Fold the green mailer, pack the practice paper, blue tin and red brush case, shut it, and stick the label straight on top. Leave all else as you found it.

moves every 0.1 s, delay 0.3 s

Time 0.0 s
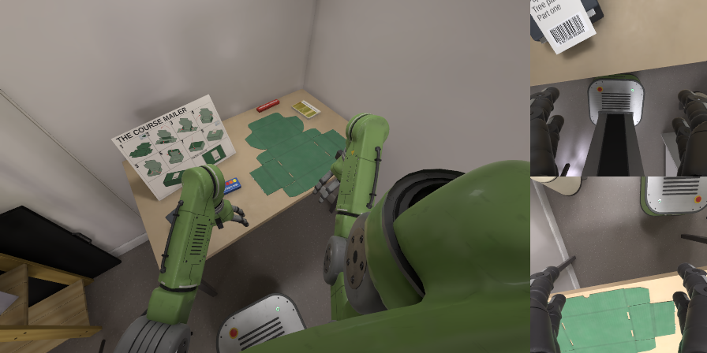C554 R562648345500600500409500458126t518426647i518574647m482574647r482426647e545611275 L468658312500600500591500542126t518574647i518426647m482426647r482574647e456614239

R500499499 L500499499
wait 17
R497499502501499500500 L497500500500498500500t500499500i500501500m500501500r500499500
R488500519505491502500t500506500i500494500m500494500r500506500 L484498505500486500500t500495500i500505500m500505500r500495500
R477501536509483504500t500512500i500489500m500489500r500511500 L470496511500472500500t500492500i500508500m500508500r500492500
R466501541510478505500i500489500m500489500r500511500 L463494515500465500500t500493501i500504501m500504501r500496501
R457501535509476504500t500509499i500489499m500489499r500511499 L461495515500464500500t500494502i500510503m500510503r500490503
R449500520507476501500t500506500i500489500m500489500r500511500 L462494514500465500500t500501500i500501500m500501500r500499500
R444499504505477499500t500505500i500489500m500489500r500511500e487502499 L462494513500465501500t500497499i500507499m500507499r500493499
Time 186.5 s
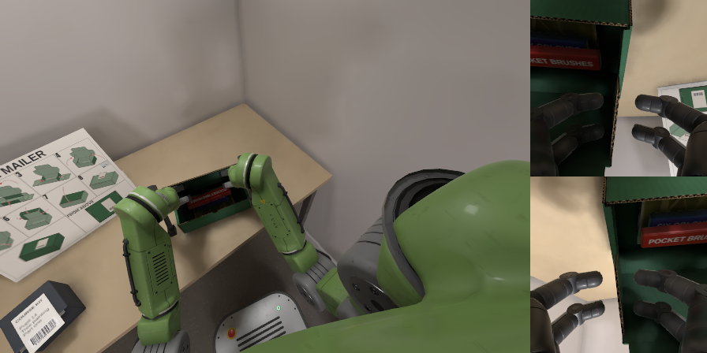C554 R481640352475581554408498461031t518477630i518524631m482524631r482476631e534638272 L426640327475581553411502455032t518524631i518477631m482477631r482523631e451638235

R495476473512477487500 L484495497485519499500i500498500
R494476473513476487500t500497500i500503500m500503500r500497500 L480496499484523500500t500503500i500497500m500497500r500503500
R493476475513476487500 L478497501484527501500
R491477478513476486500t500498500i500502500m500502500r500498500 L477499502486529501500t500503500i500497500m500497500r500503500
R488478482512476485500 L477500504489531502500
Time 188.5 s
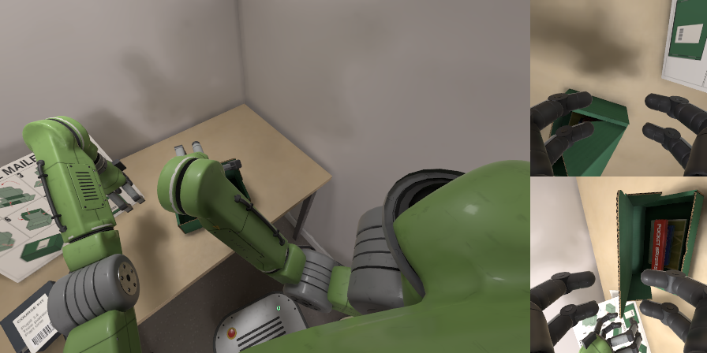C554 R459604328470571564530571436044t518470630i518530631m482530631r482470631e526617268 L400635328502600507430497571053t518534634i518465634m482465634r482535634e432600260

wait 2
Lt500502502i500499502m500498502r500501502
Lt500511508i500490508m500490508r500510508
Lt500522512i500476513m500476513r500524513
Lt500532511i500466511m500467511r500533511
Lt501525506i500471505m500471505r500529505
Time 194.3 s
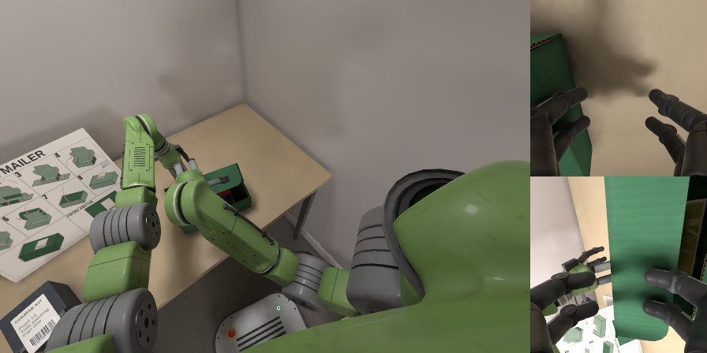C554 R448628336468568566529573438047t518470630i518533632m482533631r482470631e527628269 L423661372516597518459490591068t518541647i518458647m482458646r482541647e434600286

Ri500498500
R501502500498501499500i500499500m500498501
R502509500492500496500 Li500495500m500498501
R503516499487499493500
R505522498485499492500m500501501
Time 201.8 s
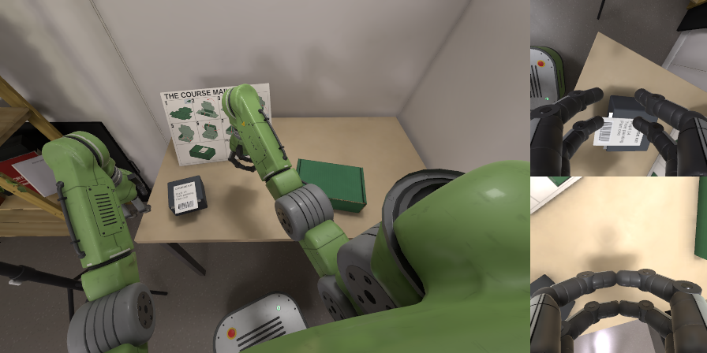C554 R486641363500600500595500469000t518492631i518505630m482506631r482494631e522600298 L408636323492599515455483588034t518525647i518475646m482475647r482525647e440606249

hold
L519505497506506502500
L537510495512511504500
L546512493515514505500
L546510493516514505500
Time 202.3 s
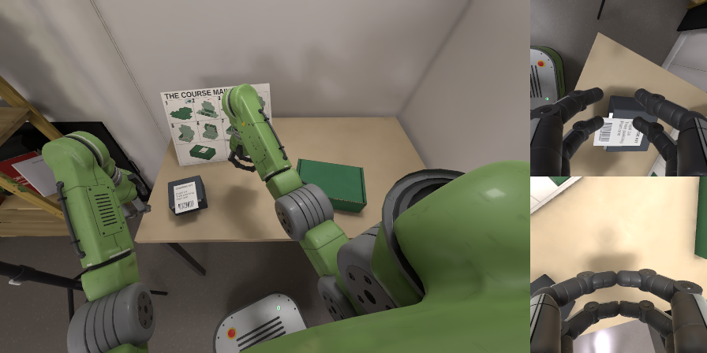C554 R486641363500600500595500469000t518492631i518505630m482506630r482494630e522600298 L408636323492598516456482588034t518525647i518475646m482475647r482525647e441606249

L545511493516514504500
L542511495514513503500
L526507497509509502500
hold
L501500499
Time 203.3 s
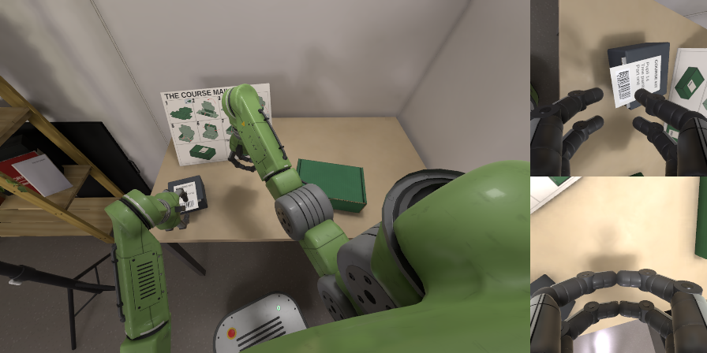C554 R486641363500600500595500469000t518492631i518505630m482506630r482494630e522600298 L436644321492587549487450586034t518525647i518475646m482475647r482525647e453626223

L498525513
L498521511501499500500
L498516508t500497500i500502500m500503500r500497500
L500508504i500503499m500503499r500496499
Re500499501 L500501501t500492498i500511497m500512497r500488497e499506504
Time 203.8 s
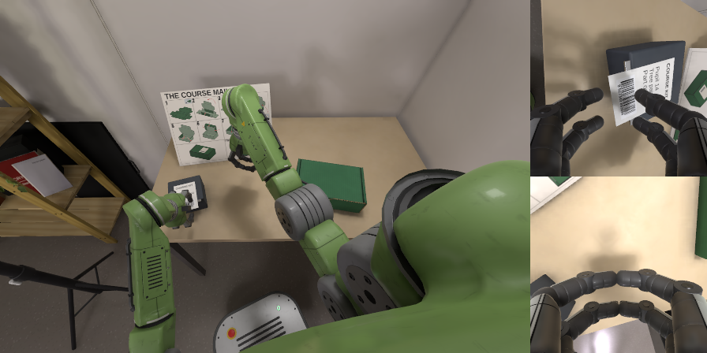C554 R486641363500600500595500469000t518492631i518505630m482506630r482494630e522600298 L435656328492587549486451586034t518525647i518475646m482475647r482525647e452629226

Lt500499500i500501500m500501500r500499500
Rr500502499 L500498499t500494498i500508498m500508498r500492498
Lt500502501i500497502m500497502r500503502
Lt500499501i500500501m500500501r500500501
Lt500498501i500501501m500502501r500498501
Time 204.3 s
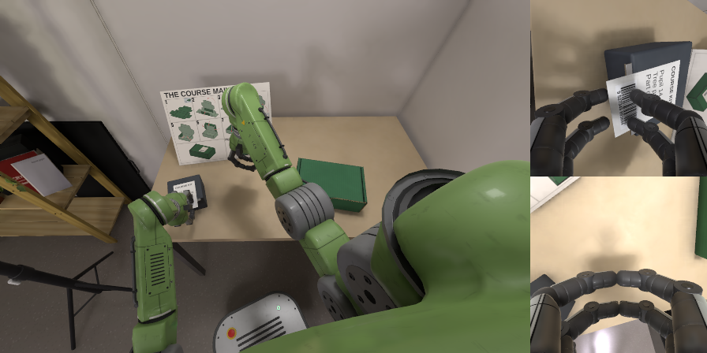C554 R486640363500600500595500469000t518492631i518505630m482506630r482494630e522599298 L435658330492587549486450585023t518520646i518481645m482481645r482519645e452631228

Rm500498499 Lt500496500i500503500
Lt500495500i500504500m500504500r500495500
Lt500495500i500504500m500504500r500495500
Lm500504500r500495500
Lt500495500i500505500m500504500r500494499
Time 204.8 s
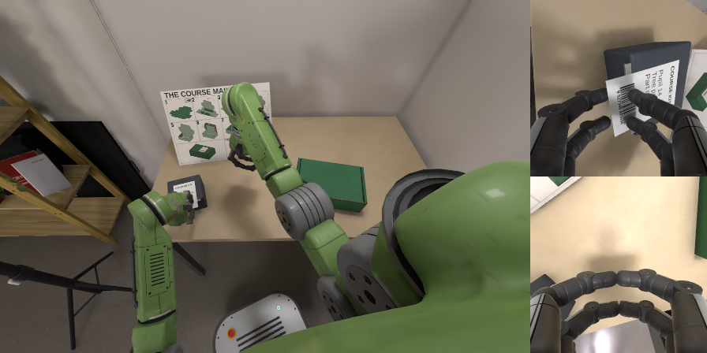C554 R486640363500600500595500469000t518492631i518505630m482506630r482494630e522599298 L435658330492586550486450585018t518516646i518483646m482484646r482517647e452631228

Lt500497500i500499500m500499500r500493499
Lt500497499i500504499m500504499r500493498
Lt500494497i500509496m500509496r500490496
Rt500501499r500501499
Lr500490496
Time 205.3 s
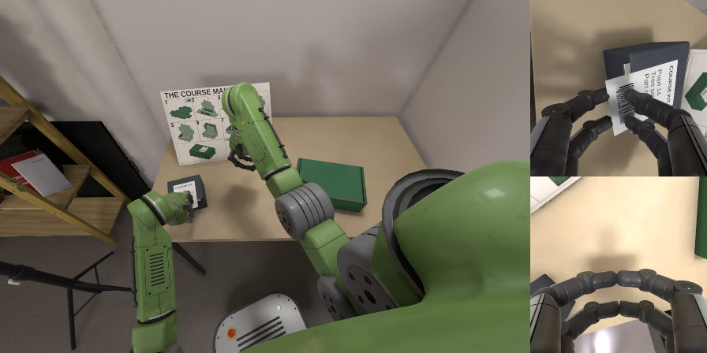C554 R486640363500600500595500469000t518492631i518505630m482506630r482494630e522599298 L435657330492586550486449585013t518512647i518483647m482486647r482515648e452631228

Lt500496498i500508497m500508497r500489496
Lt500495498
Rr500502499 Li500508497m500508497r500488495
L500501499t500494498i500508497m500510497r500486495
L501492498t500493497i500509496m500511496r500485494
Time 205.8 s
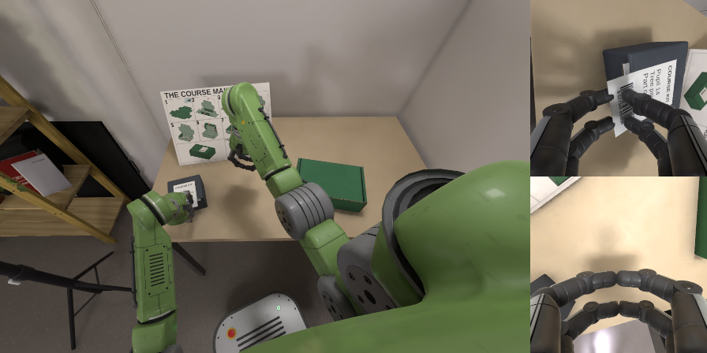C554 R486640363500600500595500469000t518492630i518505630m482506630r482493630e522599298 L435657330492586550486449585007t518510646i518488645m482489645r482514647e452631228

L501479496t500493497i500510496m500511496r500485494
L503464490t500493497i500509496m500509496r500486494
L505451483t500494497i500509496m500508496r500490496
L506445482t500493497m500509496r500491496
L505448486t500493496i500509496m500510495r500489495
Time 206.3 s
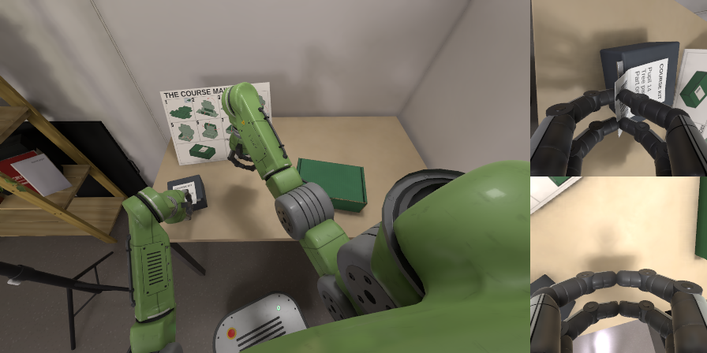C554 R486640363500600500595500469000t518492630i518505630m482506630r482493630e522598298 L435651329492586550486450585000t518506644i518493643m482495644r482507644e452630228

L503466492t500492496i500510495m500511494r500488494
Rr500503499 Lt500491495i500512494m500513493r500487493
L500498500i500513494m500514493r500486493
Lt500490495r500485493
hold
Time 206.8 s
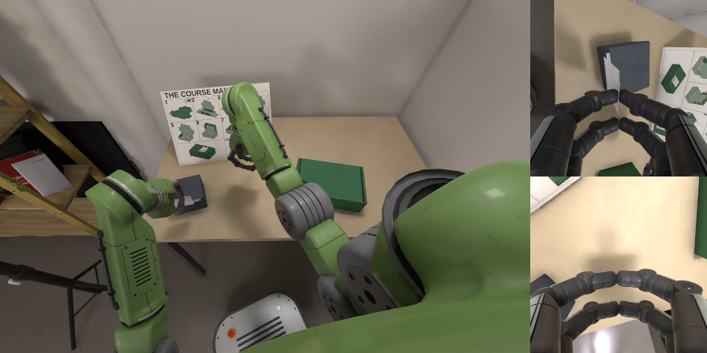C554 R486640363500600500595500469000t518492630i518505630m482506630r482493630e522598298 L437629323492586550486450585000t518505644i518493643m482495643r482507644e451621230

hold
B500499497
B500497488
B500494476
B499491463
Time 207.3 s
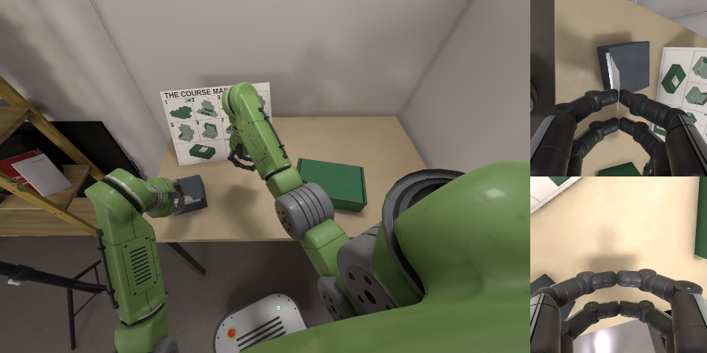C554 R486640363500600500595500469000t518492630i518505630m482506630r482494630e522599298 L437629323492587549486450585000t518505644i518494643m482495643r482506644e452621231

B498488451
B498486440
B498484432
B498483426
B498482423
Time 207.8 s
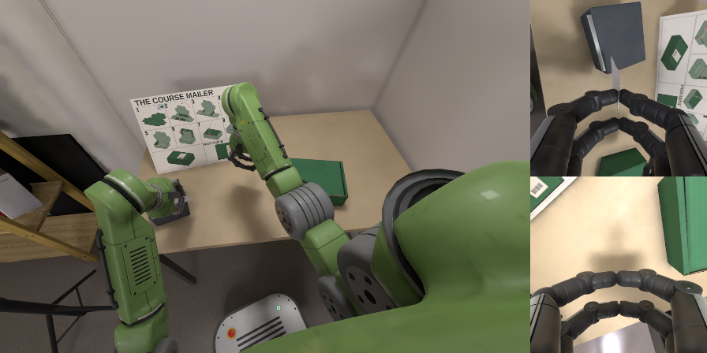C554 R486640363500600500595500469000t518492630i518505630m482506630r482494630e521598298 L437629323492587549486450585000t518505644i518494643m482495643r482506644e451621229

B498482421
B497482422
B497482425
L501499498 B498483431
Rr500502499 Lm500515492r500486493 B499486439
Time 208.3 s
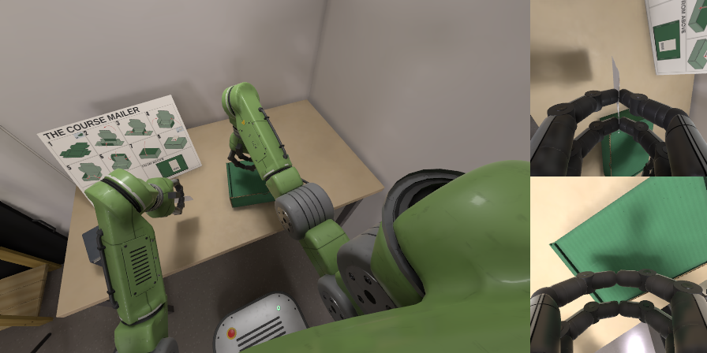C554 R486640363500600500595500469000t518492630i518505630m482506630r482494630e519598298 L437629323492587549486450585000t518505644i518494643m482495643r482506644e451621228

B499488449
B499491460
B499493472
B499497485
hold
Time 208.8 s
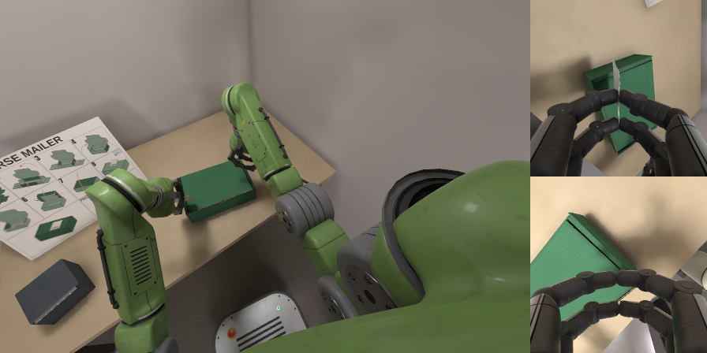C554 R486640363499600499595500469000t518492630i518505630m482506630r482494630e520599298 L437629323492587549486450585000t518505644i518494643m482495643r482506644e450621229

hold
hold
hold
hold
hold
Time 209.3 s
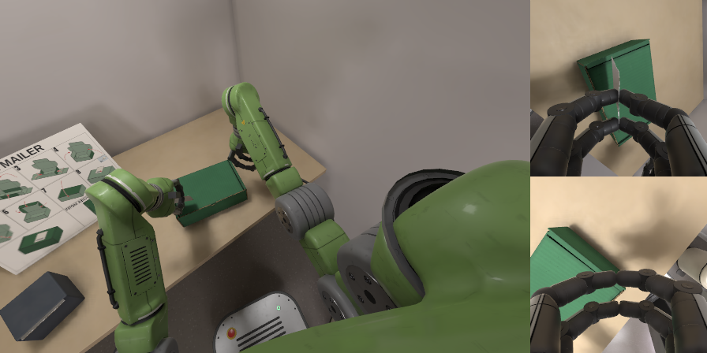C554 R486640363500600500595500469000t518492630i518505630m482506630r482494630e522599298 L437629323492587549486450585000t518505644i518494643m482495643r482506644e452621231

hold
hold
R499500499500499500500 L501501500501500500500
R496501502498493500500 L507506508507498501500
R493503506496486500500 L515511516514496503500
R491504508496482500500 L519514520518495503500
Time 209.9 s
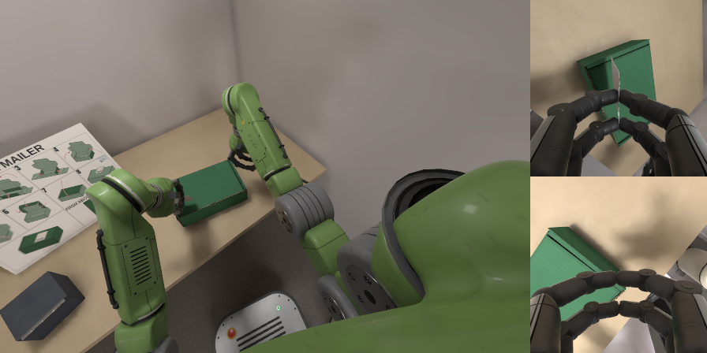C554 R486640363500600500595500469000t518492630i518505630m482506630r482494630e522599298 L437629323492587549486450585000t518505644i518494643m482495643r482506644e451621231

R491504508496481500500 L520514521519495503500
R491504507496481500500 L520514521519494502500
R491503507495482500500 L520514521519495502500
R491504507496482500500 L519514520519495503500
R491504507496482500500e488496516 L519515520520495503500e499508493
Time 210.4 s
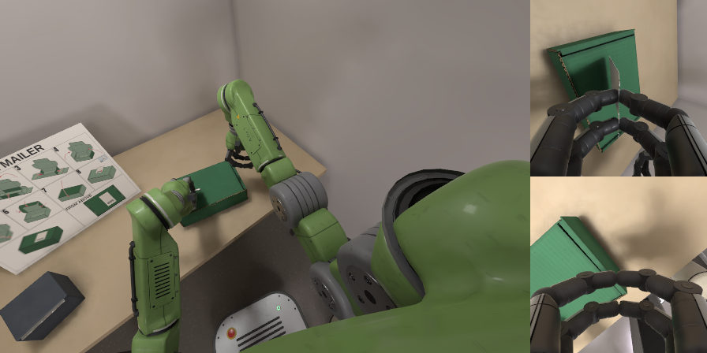C554 R482642366501600493600498492000t518492630i518505630m482506630r482494630e519595304 L443635331484573566483432571000t518505644i518494643m482495643r482506644e453631225

R490504507496482500500 L520515521520495503500
R490503507496482500500e487497517 L519514520518496503500e498506498
R491504507496482500500 L513508512512498502500
R492504507496483500500
R495501504498489500500 L501500499
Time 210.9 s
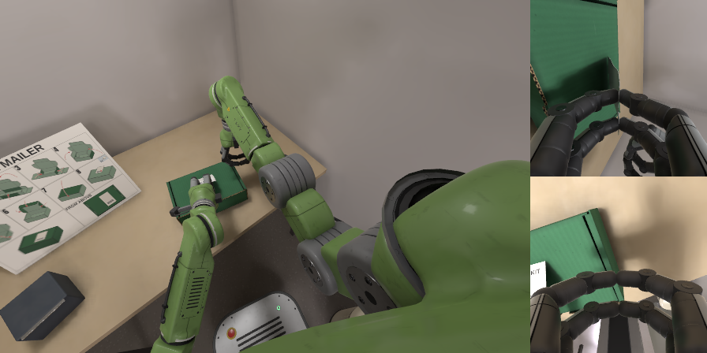C554 R477645370506599485597498526000t518492630i518505630m482506630r482494630e513590313 L453642344473546584482412543000t518505644i518494643m482495643r482506644e453637220

R498499500
R500499498 Lt500490494r500487494
hold
hold
hold
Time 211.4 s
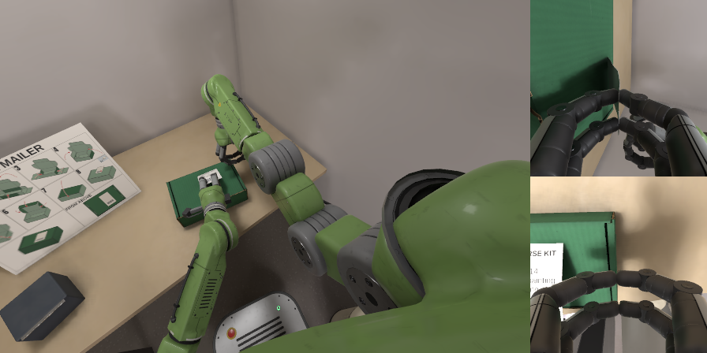C554 R474646372510598482588500548000t518492630i518505630m482506630r482494630e508587318 L456644347471537588483407533000t518505644i518494643m482495643r482506644e453638219

R500500500 L500499500
L500499501
hold
R500499499
hold
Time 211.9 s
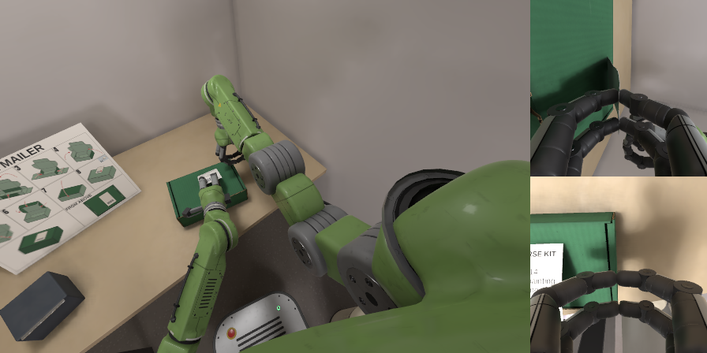C554 R474646373510598482588500547000t518492630i518505630m482506630r482494630e508587318 L456644347471537588483407533000t518505644i518494643m482495643r482507644e453638220

hold
R483503488 L501507496
R465507477 L503514493
R458509472 L503518491
R460510475 L502517492
R467514479 L502511496
R475517484
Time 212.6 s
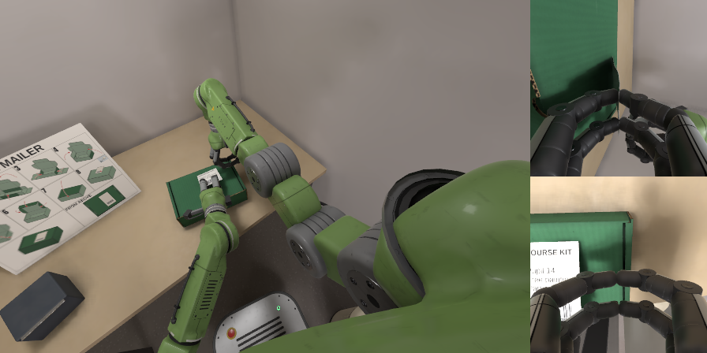C554 R466648368510598482588500547000t518492630i518505630m482506630r482494630e504589316 L456647346470537588483407533000t518505644i518494643m482495643r482507644e452639218

R485518491 L501500500
R491517495
R496515497m500499499
R499513498 Lt500491495i500510495m500513493r500488494
R502511498t500504498i500494497m500494496r500506496 Lt500493496i500507497m500510494r500492496
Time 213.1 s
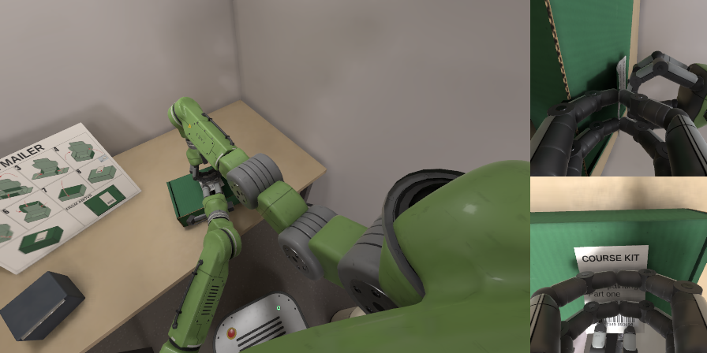C554 R451656359511598482588499547000t518492630i518505630m482506630r482494630e496594313 L457652345471537588483407533000t518505644i518494643m482495643r482507644e452639217

Rt500509495i500486492m500485490r500514490 L501498499t500495498i500504499m500507497r500495498
Rt500514492i500479486m500478484r500521484 Lt500498499i500502499m500503499r500498499
Rr500521485e501511499 L501497500t500501500i500500499m500499500r500501500e500506501
R503510498502500501500i500479487m500478485r500522485 Li500499500r500501500
R503511498506500503500 Lt500499499i500501499m500501499r500499499
